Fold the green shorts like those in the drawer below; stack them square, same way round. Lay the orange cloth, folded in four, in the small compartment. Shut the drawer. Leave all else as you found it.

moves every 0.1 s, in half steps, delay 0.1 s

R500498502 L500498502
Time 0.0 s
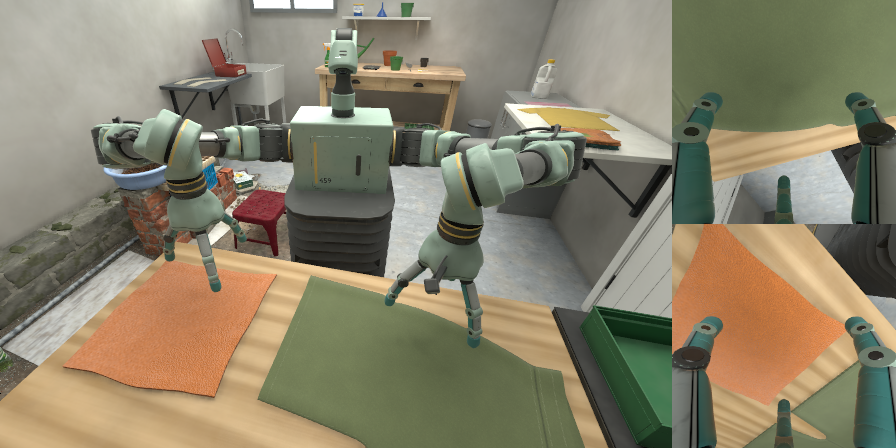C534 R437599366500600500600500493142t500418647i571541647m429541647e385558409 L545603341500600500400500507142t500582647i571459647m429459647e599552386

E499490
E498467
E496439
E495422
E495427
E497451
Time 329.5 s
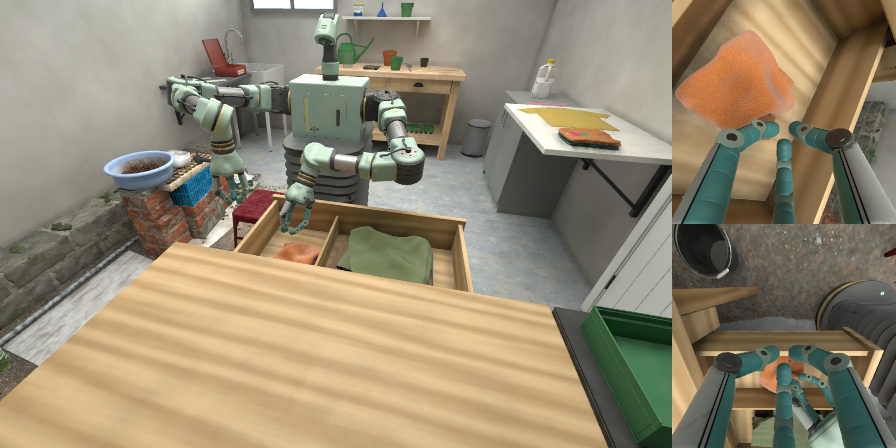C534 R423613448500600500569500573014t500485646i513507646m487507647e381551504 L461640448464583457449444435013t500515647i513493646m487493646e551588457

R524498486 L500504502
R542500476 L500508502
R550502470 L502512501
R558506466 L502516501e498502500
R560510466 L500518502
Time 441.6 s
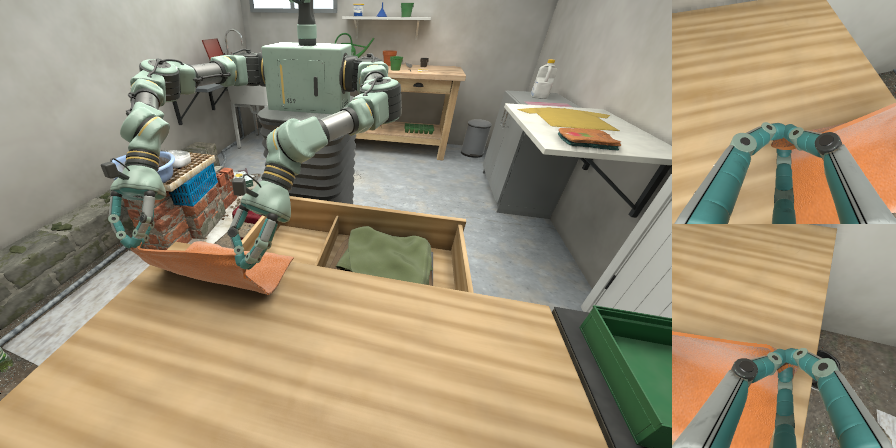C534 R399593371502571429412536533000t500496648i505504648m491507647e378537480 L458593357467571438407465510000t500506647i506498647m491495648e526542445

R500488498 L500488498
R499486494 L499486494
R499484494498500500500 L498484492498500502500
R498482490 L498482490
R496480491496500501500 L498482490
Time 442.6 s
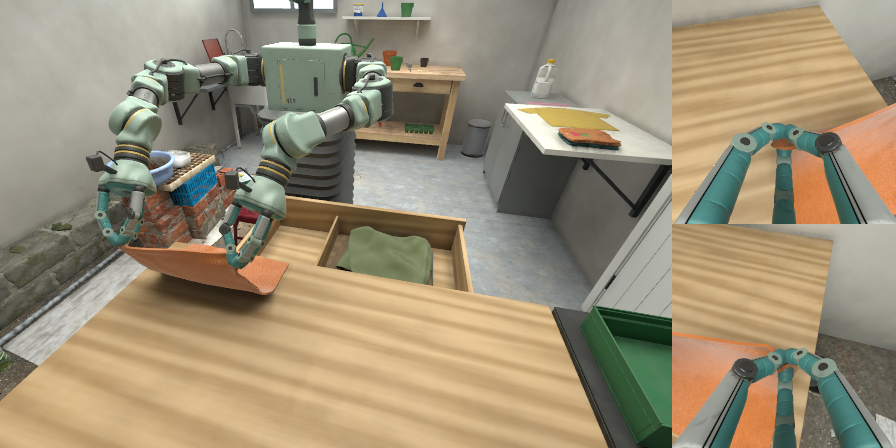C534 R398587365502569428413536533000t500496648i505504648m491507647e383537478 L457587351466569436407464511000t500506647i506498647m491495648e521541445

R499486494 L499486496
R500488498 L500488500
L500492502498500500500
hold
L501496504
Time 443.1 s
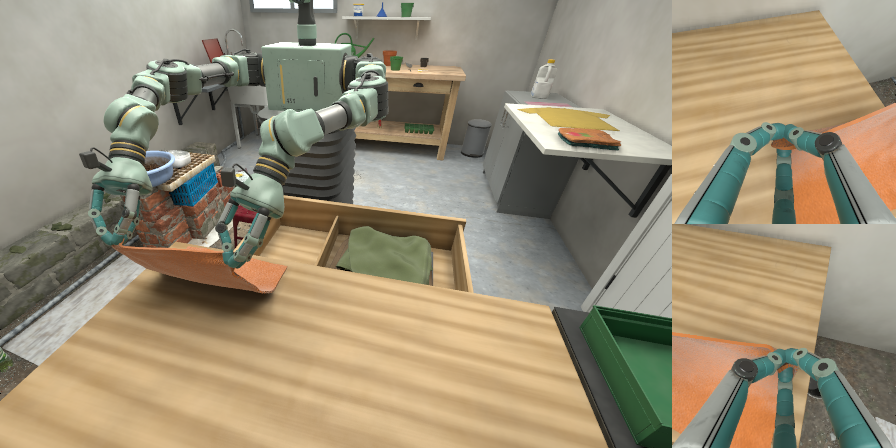C534 R397585364502568427412537532000t500496648i505504648m491507647e385537477 L457585350465568436408463511000t500506647i506498647m491495648e519540445

R501496506
L501496506
hold
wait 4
L504496507
hold
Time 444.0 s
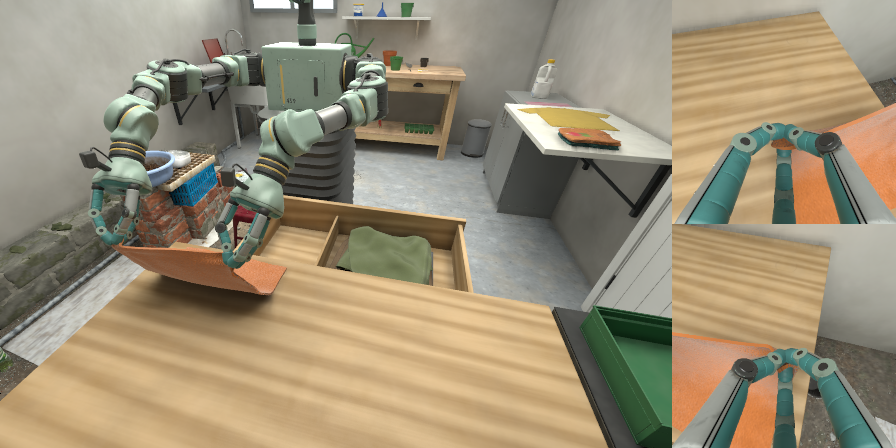C534 R397585364502568427412537532000t500496648i505504648m491507647e385537477 L457585349465568435408463511000t500506647i506498647m491495648e519540445

hold
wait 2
R501498506 L501498506
R502500508 L501500506
R502504508 L502502508
R500506510 L502506508
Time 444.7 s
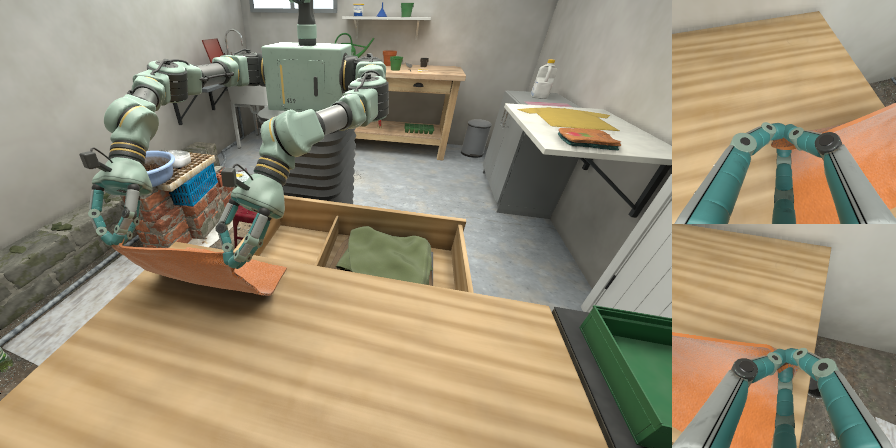C534 R397586364502568427412537532000t500496648i505504648m491507647e385537477 L457586350465568435408463511000t500506647i506498647m491495648e519541445

R500508510 L502508510
R503510512 L502510510
R503512512 L502512510502502500500
R503512514502500500500 L502514510
R503514514 L503514512
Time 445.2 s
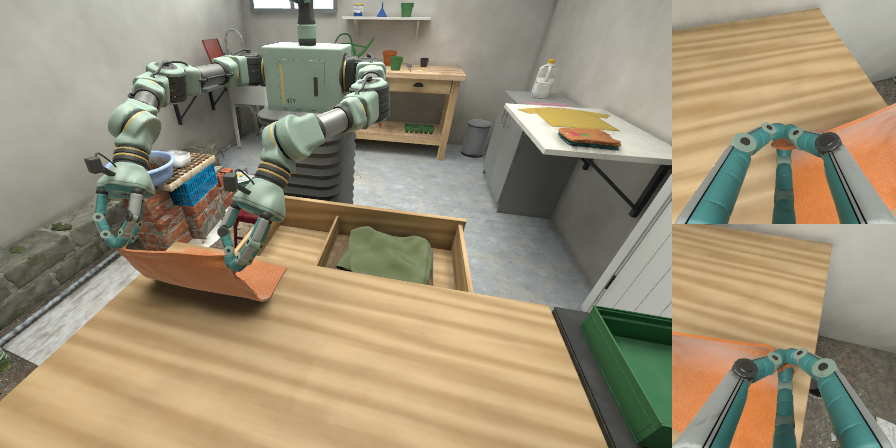C534 R397589365502568427412536532000t500496648i505504648m491507647e384538478 L457589350465569436408463511000t500506647i506498647m491495648e520542445

R504516516 L501516514
R504518518 L504516516500500498500
R504516519500500502500 L504518516
R505516521502500502500 L504516518502500498500
R505516523 L506516519
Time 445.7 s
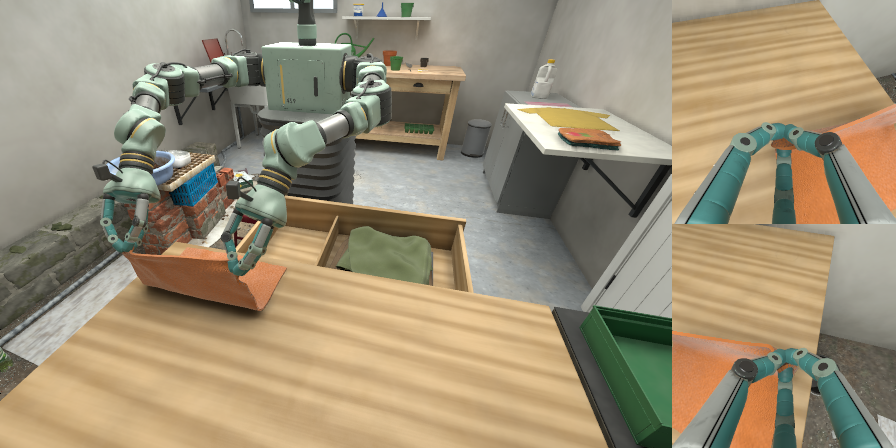C534 R398593367502569428412536532000t500496648i505504648m491507647e381539479 L457593352465569437407464511000t500506647i506498647m491495648e522544445

R506516525 L505516523
R506516527 L508518527
R507516531 L507518529502500500500
R510516533502500500500 L509518531
R510516533e491494506 L510518533
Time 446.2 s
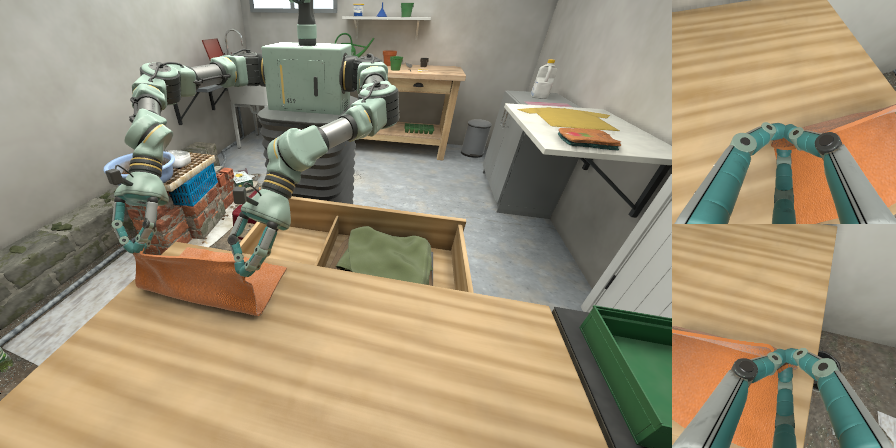C534 R399597372502570428412536532000t500496648i505504648m491507647e377539481 L458597357466570437407464511000t500506647i506498647m491495648e527545445

R508516533e493498504 L510518533e516500500
R508516533502500502500 L509516531502500500500e515502501
R508516533 L509514529
R507518531504500501500 L509516529
R507518531 L509518529502500498500
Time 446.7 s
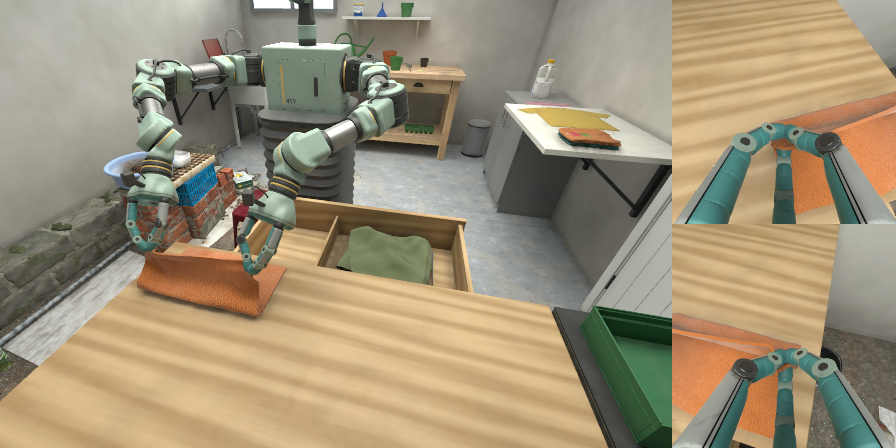C534 R401601379502571430412535533000t500496648i505504648m491507647e374538483 L460602363466571438407465510000t500506647i506498647m491495648e532544445

R509516531 L507516529503500497500
R507516531502500500500 L507516529
R507516531502500500500 L509514529
R507516529504500501500 L509514529502500500500
R509514529 L506514527
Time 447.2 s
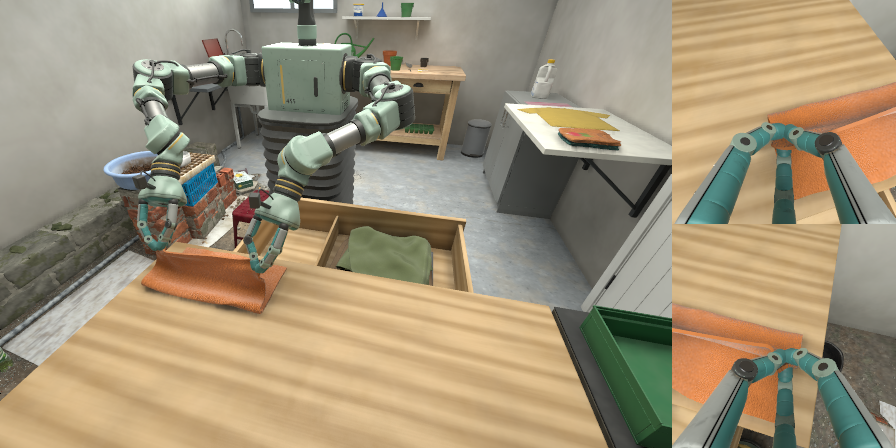C534 R402606384502572431412534534000t500496648i505504648m491507647e371538485 L462606368467572439407465510000t500506647i506498647m491495648e536545446

R506514527 L506514525503500497500
R506512525502500500500 L508514525
R506514525 L505512523
R505512523504500499500 L505510523502500500500
R505512523 L505510521
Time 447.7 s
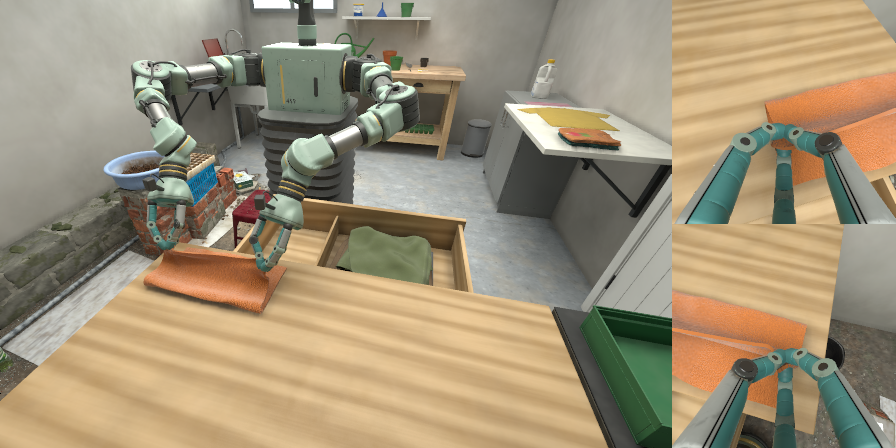C534 R404609389502574433413534535000t500496648i505504648m491507647e369539486 L463609373468574441406466509000t500506647i506498647m491495648e538546446

R504510519502500502500 L506508519502500500500
R504508519502500502500 L506508517
R504508518 L504508518502500498500
R502506516 L504506516
R501506514 L503504514
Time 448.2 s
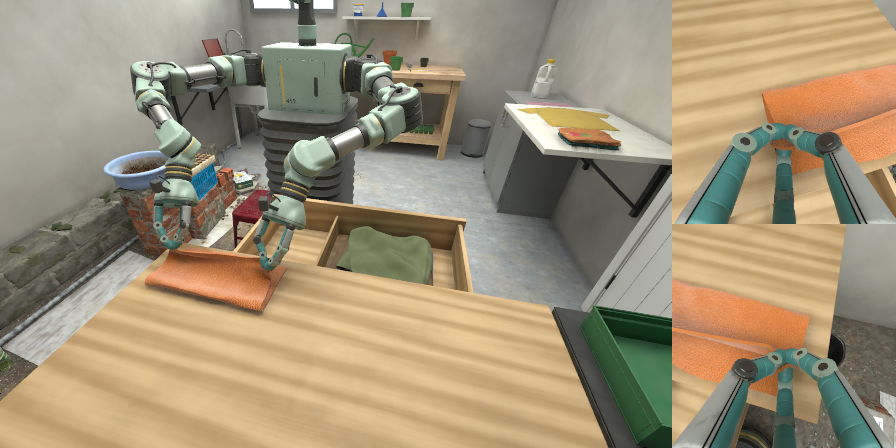C534 R405612393502575434412533535000t500496648i505504648m491507647e368540487 L464612376469575442406467509000t500506647i506498647m491495648e540547446

R501504512 L503502512502500500500
R502502510502500500500 L502502510
R502500508 L502500508
L501500506
hold
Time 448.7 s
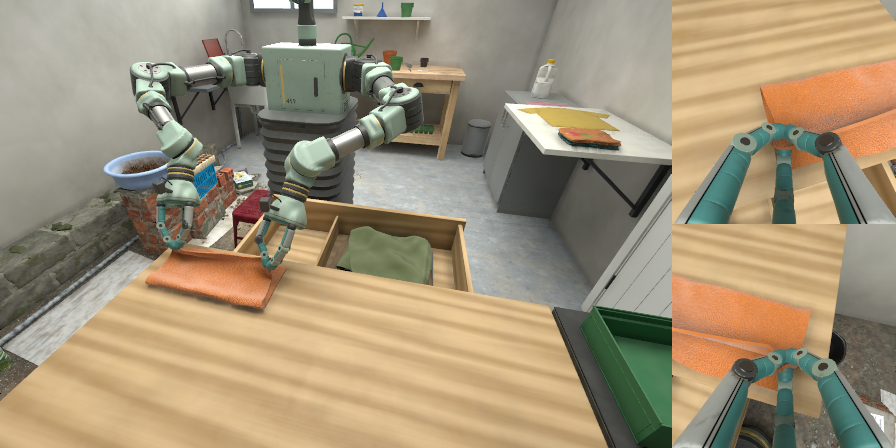C534 R405613394502575434413533536000t500496648i505504648m491507647e367540487 L464613377469575442406467508000t500506647i506498647m491495648e541547447

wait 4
L500496502
R500498502 L500496500
hold
hold
hold
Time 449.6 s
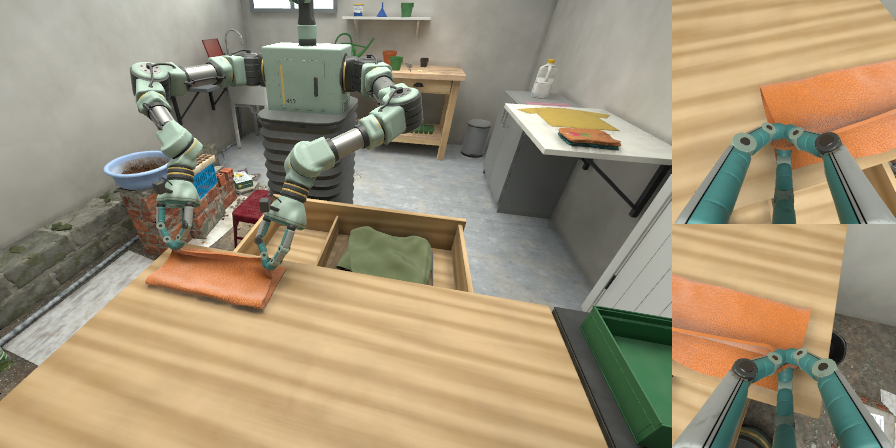C534 R405613394502576434413533536000t500496648i505504648m491507647e367540487 L464613377469575442406467508000t500506647i506498647m491495648e540547447

L501498504
R501500506 L501500506
R502502510 L502504510
R503506514 L503506514
R502508516500500502500 L504508518
R502510518 L504510518
R504510519 L504512519502500500500
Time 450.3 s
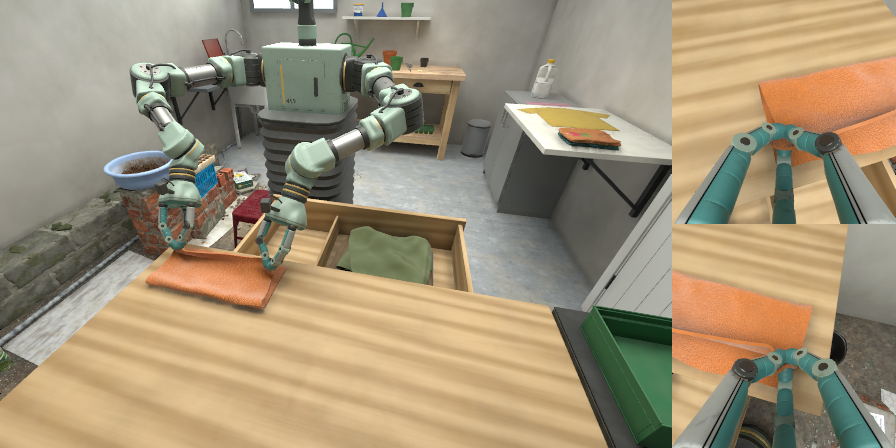C534 R405614396502576435412533536000t500496648i505504648m491507647e367541487 L464614379469575442406467508000t500506647i506498647m491495648e541548447

R505512521502500500500 L505512521
R505512521 L505512521
R505512521 L505510521502500498500
R504510519 L504510518
R504508516 L504508516
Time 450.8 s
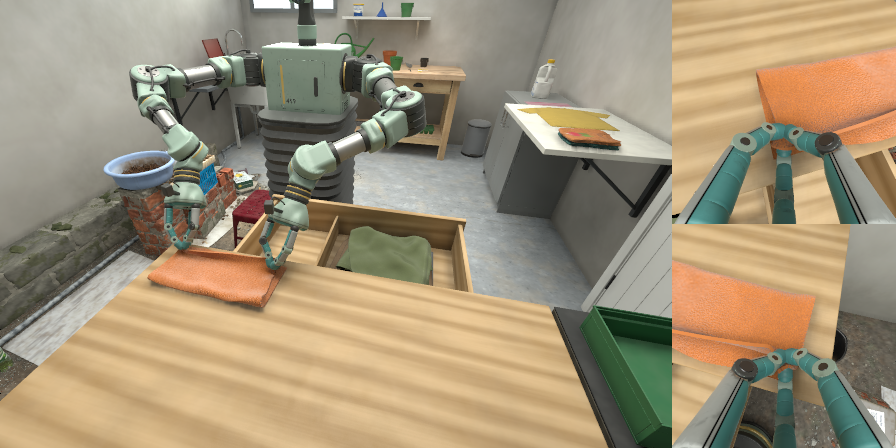C534 R406617399502576435412532536000t500496648i505504648m491507647e365543488 L465617383469576443406468508000t500506647i506498647m491495648e543549447

R501506512 L503506512
R502504508 L502504510
R499500506500500502500
hold
hold
